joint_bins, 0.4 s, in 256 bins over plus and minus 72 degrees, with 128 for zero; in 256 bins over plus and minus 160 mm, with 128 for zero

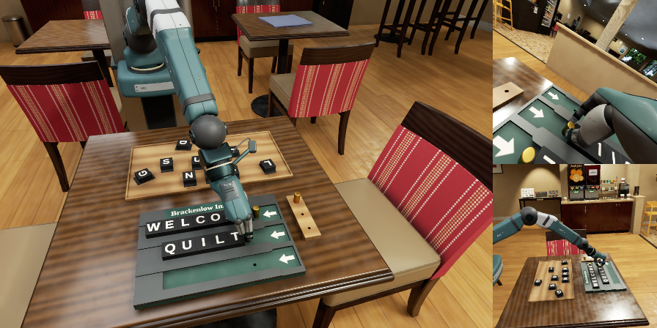R joints -9 57 73 8 19, 782 142 797, 8 21 -98, 99 -10 6, 2, tips 12 35 123, 16 59 125, 7 45 62. Torso joints 555. Camera 1182 -1 1328, -74 25 -62, 32 95 1

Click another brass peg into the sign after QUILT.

128 127 129 128 128 0 127 123 130 127 133 131 128 128 128 128
